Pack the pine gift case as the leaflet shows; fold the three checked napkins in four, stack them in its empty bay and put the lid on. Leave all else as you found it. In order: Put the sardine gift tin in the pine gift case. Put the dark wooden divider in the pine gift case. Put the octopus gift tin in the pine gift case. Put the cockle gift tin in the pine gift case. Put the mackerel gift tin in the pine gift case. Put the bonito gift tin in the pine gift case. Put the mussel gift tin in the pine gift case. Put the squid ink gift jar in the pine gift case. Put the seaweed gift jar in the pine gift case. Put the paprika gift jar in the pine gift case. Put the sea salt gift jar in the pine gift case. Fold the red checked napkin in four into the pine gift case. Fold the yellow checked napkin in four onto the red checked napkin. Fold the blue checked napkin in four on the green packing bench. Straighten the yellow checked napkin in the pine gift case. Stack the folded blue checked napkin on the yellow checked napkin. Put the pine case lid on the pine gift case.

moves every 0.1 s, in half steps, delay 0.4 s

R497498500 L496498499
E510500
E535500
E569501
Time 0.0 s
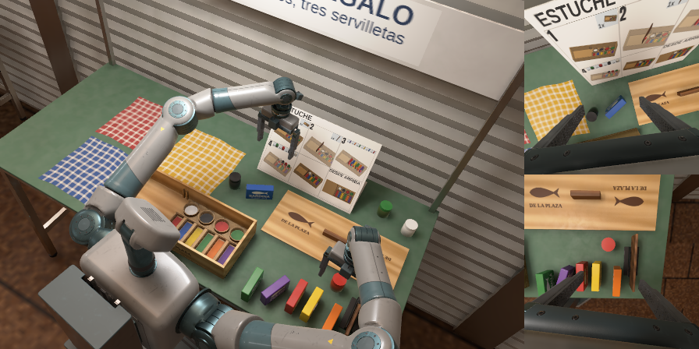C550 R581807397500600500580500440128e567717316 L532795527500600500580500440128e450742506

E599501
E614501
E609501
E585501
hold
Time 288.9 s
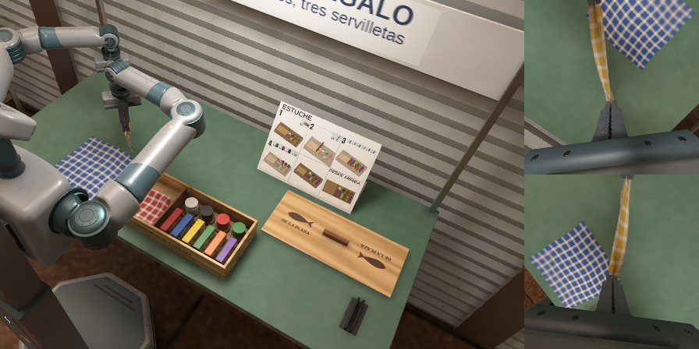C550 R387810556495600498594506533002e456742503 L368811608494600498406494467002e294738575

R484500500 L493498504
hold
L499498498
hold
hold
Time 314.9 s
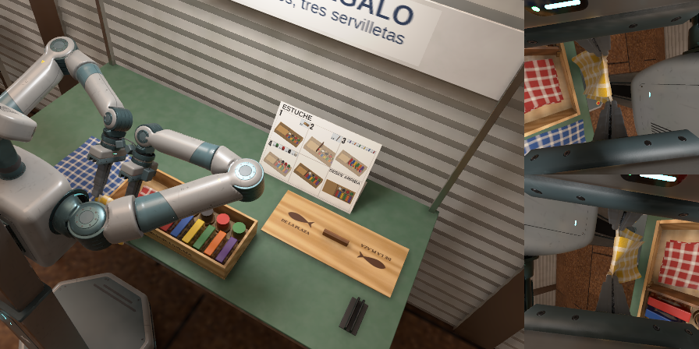C550 R411801451472581449541558570002e503743445 L384800466471581449459441430002e347735563

R523534542514500492500 L521536543512500493500
R525530546512500493500 L523530547512500493500
R526526548512500493500 L527526549512500493500
R527524549512500493500 L527524549512500493500
R527524549512500493500 L527524549514500492500e496492500
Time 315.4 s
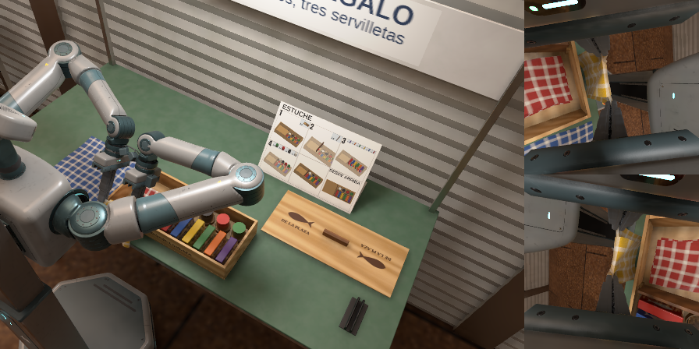C550 R413811455474585454543553573002e504748445 L386811471473584453457446427002e348738563

R526524548512500493500 L526524548514500492500e497490499
R524526544512500493500 L524526544512500493500
R522526541512500493500 L522526541512500493500
R520528537512500493500 L520528537510500494500
R520528537512500493500e499504503 L519528535512500493500
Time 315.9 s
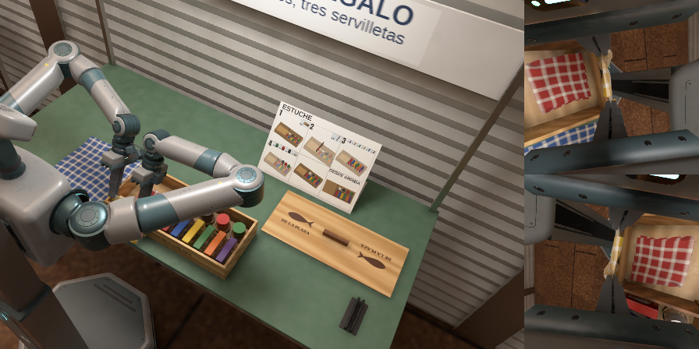C550 R419817465478589461545545577002e504750446 L392817481477589461455454423002e347738564

R519528535512500493500 L518530534510500494500
R518528534510500494500 L518530534512500493500
R518530534510500494500 L518530534509500492500
R518530534512500493500 L518530534512500493500
R517530532512500493500 L515530533510500494500
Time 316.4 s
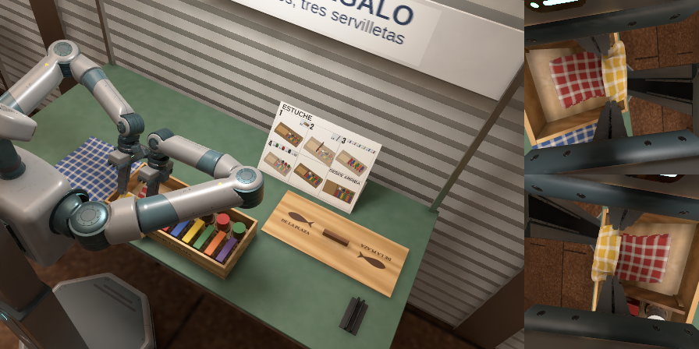C550 R424823474482593468547537580002e504752446 L397823489481593468453463420002e347738564

R515528529512500493500 L516528530510500494500e507498496
R514526527509500492500 L514526527510500494500e505496497
R512524525509500492500 L514524527510500494500e505496497
R512522525510500494500 L512522525510500494500e503506501
R512522525510502494500 L512522525510500494500e503506501
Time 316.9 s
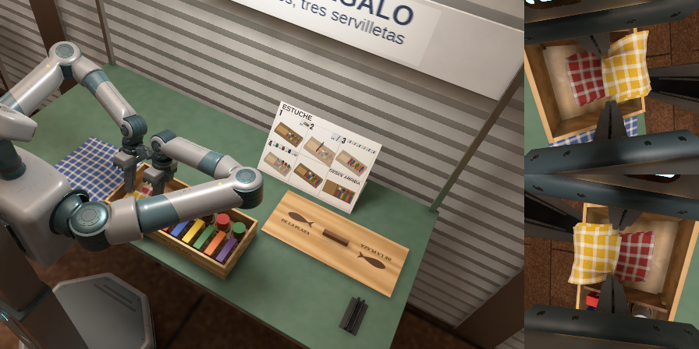C550 R428830481486596475548529583002e504754447 L400829496485596475452471417002e347740564

R512522525510502494500 L511522523511500491500
R512522525510500494500 L512522525511500491500
R512518525512500493500 L512520525512500493500
R512516525512500493500 L512516525510500494500
R512512525512500493500 L512514525510500494500
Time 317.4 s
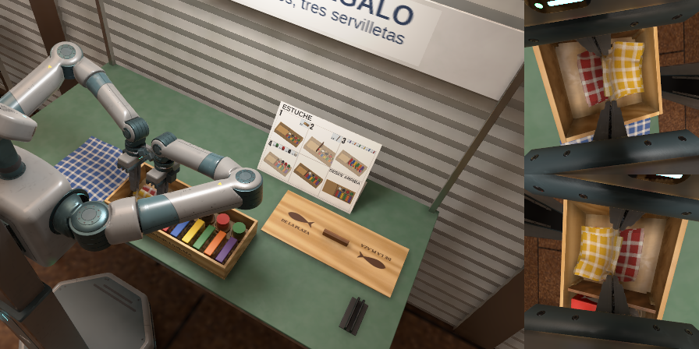C550 R431835487490598482549521585002e504756448 L404835502489598481451478416002e348739563

R512512525510500494500 L512510525512500493500
R511508523510500494500 L510508522510500494500
R508506518509500495500 L508506518509500495500
R504504511 L504504511
hold
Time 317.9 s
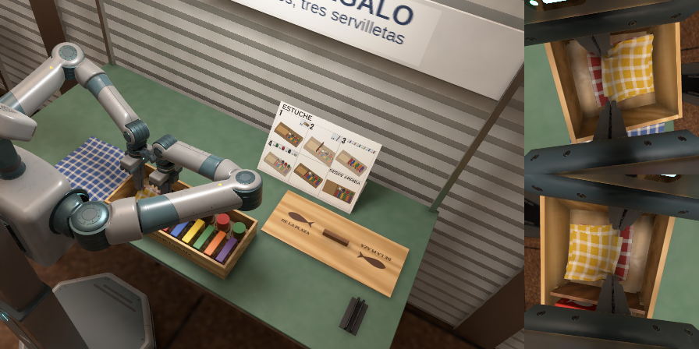C550 R434839492494599489550512586002e503758448 L407839507493599489450487414002e349740563

hold
hold
hold
R498496501500500500512 L498498501500500500512
R499496503500500500522 L499498503500500500522
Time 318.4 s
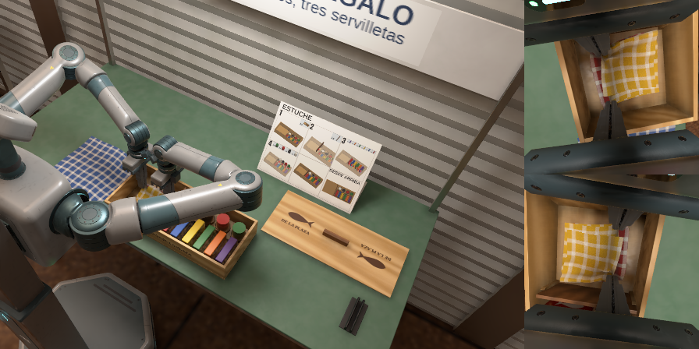C550 R436841496497600494550507586002e503759448 L409841511496600494450493414002e350739563

R500496504 L500498504
R501496506500500500510 L501496506500500500510
R501496506 L501496506
R501496506 L501496506
R501498506 L501496506
R500496504 L500496504
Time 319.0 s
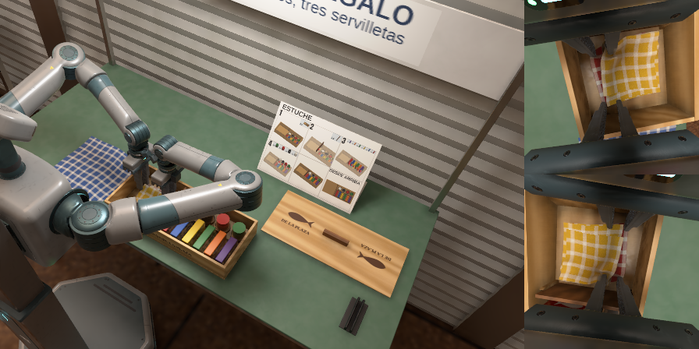C550 R436841496496600494550507586024e503759448 L409841511496600494450493414024e350739563

R499488503 L499488503
R498476501500500500503 L498478501502500499503
R497458499 L497460499
R497444499 L497444499e489464497
R496432498 L499432498e486456496
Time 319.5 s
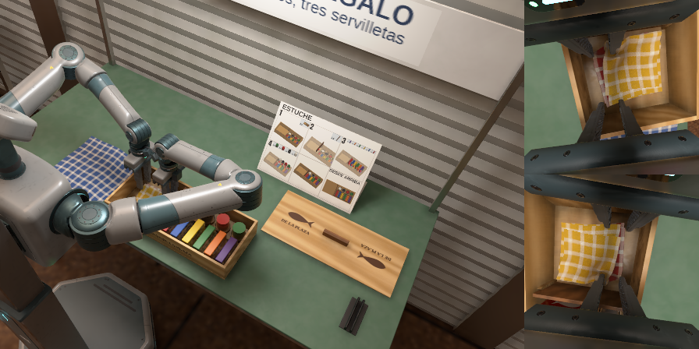C550 R437840498496600494550507586034e503759448 L410840513496600494450493414034e349739563

R497426499 L497426499e485452495
R497426499 L497426499
R497428499 L497428499
R497442499e498460497 L496442498
R497454499e496468500 L497456499
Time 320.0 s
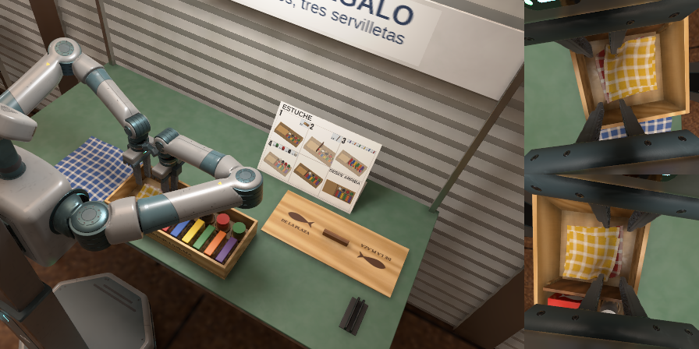C550 R437832498496600494550507586037e503754448 L410832513497600495450494414037e348734562

L497474499
R497486499
hold
hold
hold
